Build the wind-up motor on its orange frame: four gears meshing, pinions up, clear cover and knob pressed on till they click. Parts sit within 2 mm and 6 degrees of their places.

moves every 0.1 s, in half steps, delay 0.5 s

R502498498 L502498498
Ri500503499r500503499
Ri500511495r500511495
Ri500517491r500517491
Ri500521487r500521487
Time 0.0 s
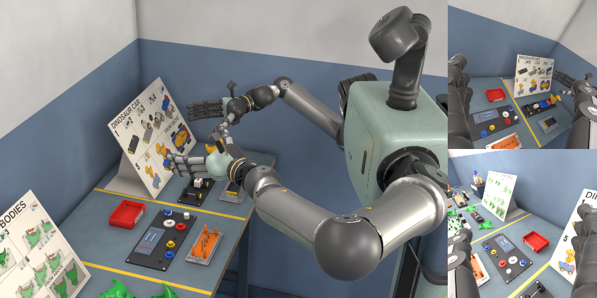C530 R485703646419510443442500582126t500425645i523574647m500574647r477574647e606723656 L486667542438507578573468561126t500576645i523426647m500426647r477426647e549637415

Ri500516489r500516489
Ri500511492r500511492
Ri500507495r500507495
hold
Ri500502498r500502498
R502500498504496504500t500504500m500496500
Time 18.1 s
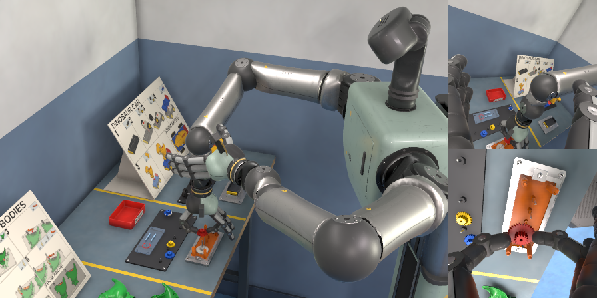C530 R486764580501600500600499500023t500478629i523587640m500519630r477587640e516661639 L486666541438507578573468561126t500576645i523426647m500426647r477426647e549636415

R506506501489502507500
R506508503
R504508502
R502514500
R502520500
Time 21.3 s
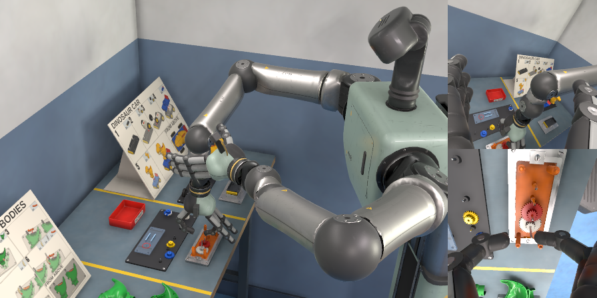C530 R482762577499600496598501479026t500477629i523601631m500521630r477601631e517663640 L486666542438507578573468561126t500576645i523426647m500426647r477426647e549636415

R473538489502528500500i500503497
R487546495500514500500
R496530500
R500510502500500502500i500503497
hold
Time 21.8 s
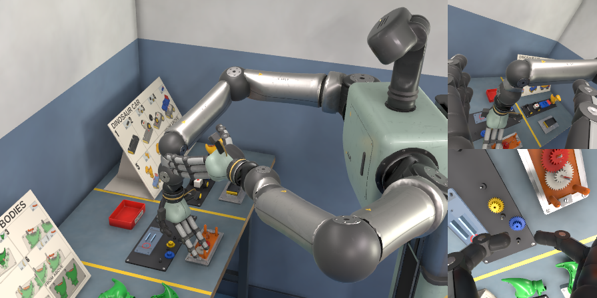C530 R465763571501600498575498434026t500477629i523600631m500521630r477601631e510662624 L485666541438507578573467561126t500576645i523426647m500426647r477426647e549637415

R504496500
R502500500i500503498
R502510500
R504522500i500503497
R504524500
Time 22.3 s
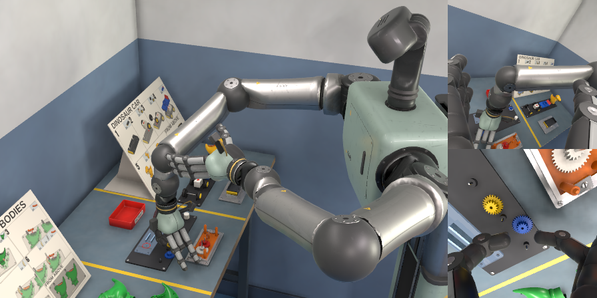C530 R462770569501600499568498427026t500477629i523600632m500521630r477601631e509667618 L486667542438507578573468561126t500576645i523426647m500426647r477426647e549636415

R504520502i500501499
R502512502
R502506502t500502500m500499500r500502498
Rt500505500m500495500
R504500500
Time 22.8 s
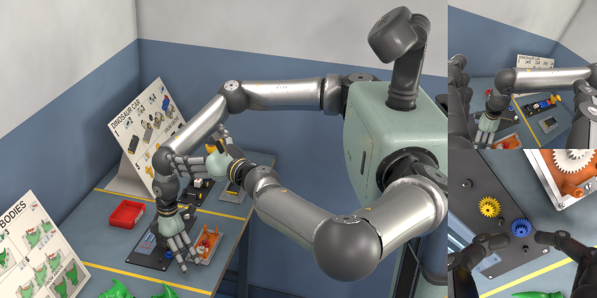C530 R462773569501600499568499427026t500477629i523602630m500521630r477601631e509669617 L486666541438507578573468561126t500576645i523426647m500426647r477426647e549636415

Rt500504500m500495500
Rt500499500m500499500
Rt500501499i500497503m500496498r500500499
Rt500501498i500494505r500498502
Rt500503498i500494505m500495498r500496503
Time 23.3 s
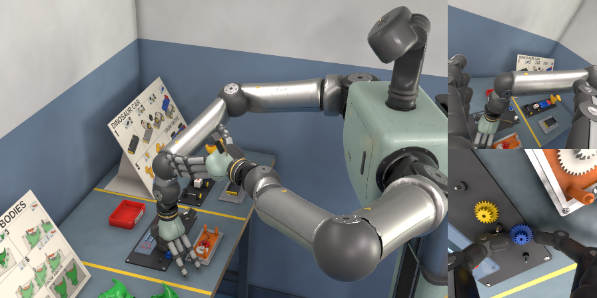C530 R462776569501600499568499427024t500479629i523603629m500520630r477601631e509671616 L486666541438507578573468561126t500576645i523426647m500426647r477426647e549636415

Ri500494505r500497502
Ri500494505r500497502
Ri500494504r500495503
R502494502i500498502r500494504
R502476502
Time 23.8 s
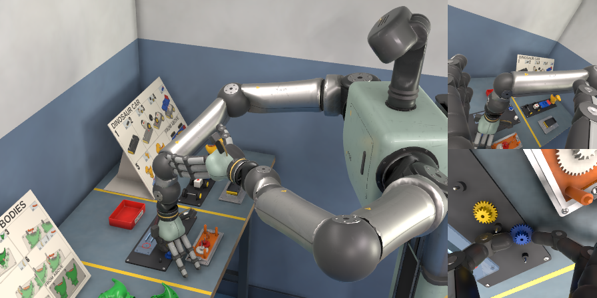C530 R463776569501600499568499427021t500480629i523599632m500518630r477598634e509671616 L486667541438507578573468561126t500576645i523426647m500426647r477426647e549636415

R504456502i500498501r500495503
R513440509500494500500i500499501
R526434516500486500500
R549450527500474500500i500499501
R568470538500464498500i500501499e516470559
